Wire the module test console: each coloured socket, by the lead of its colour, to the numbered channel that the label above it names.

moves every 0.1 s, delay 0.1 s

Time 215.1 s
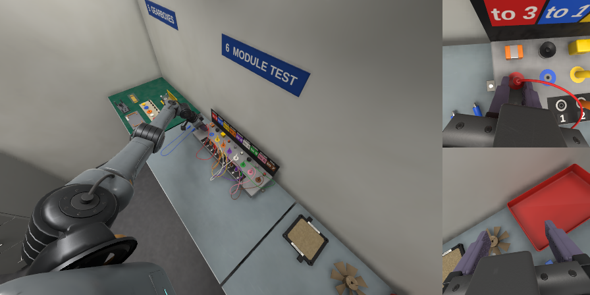C555 R630647194572567519526500403094e515655165 L477687421545587520540500409025e436608336 E550555

L494488498
L491483496501501500500
L486479495506508501500
L483477493513516503500
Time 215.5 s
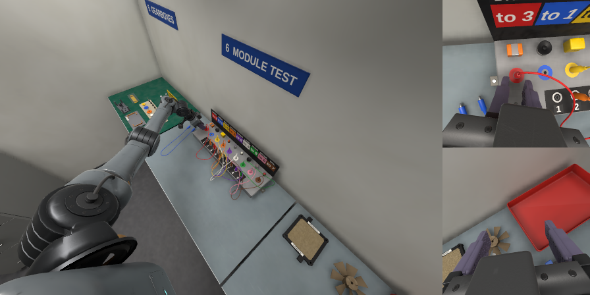C555 R630647194572567519526500403094e515655165 L472679420545587522533507406025e428612333 E550555

L483481494519523505500
L485487495523527506500
L487491497525529507500
L486494497525529509500
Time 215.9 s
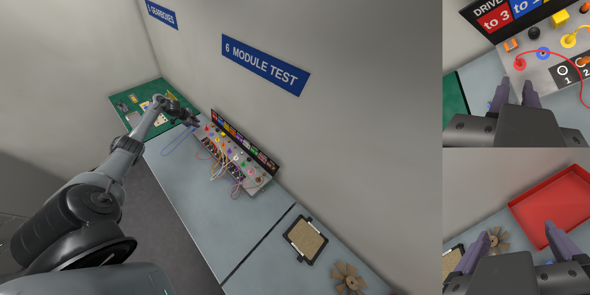C555 R630647194572567519526500403094e515655165 L466674418547582532497537407025e412616326 E550555

L486496498526528510500e471504482
L486497499526527510500
L487500499526526512500
L486500500527526513500
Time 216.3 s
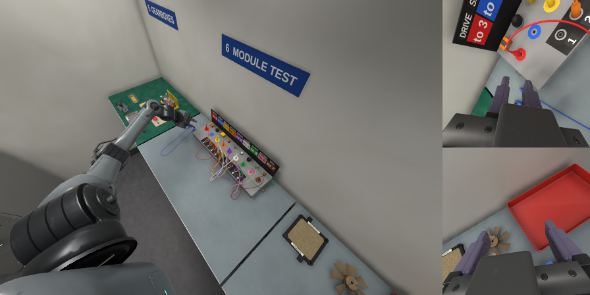C555 R630647194572567519526500403094e515655165 L460673417550576543455564438025e399617318 E550555

L486501501527525514500
L486502501527524515500
L486504501527523516500
L486505501527523517500
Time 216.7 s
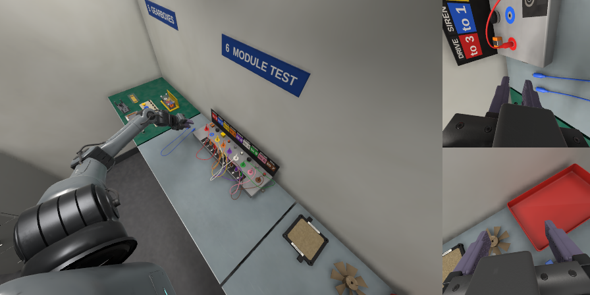C555 R630647194572567519526500403094e515655165 L454673418552567553426566489025e389613313 E550555

L486508501527522519500
L486509501528521519500
L487511500528520520500
L488515499527518521500e494501492
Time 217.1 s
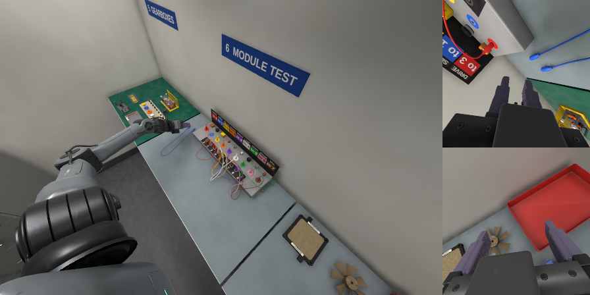C555 R630647194572567519526500403094e515655165 L448677418552558562415536538025e384610309 E550555

L490518499525516520500
L493520498521514517500
L495518498513508510500
L497515499
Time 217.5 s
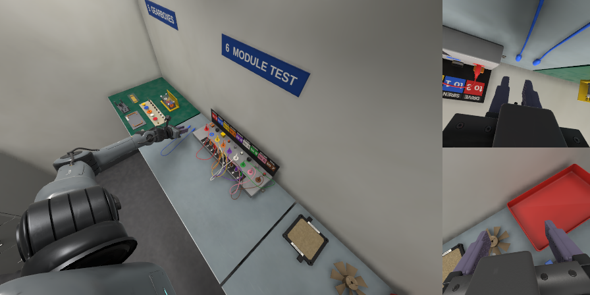C555 R630647194572567519526500403094e515655165 L444686417552550569420500560025e384612308 E550555

L499510499
L500503500500500500500
hold
hold
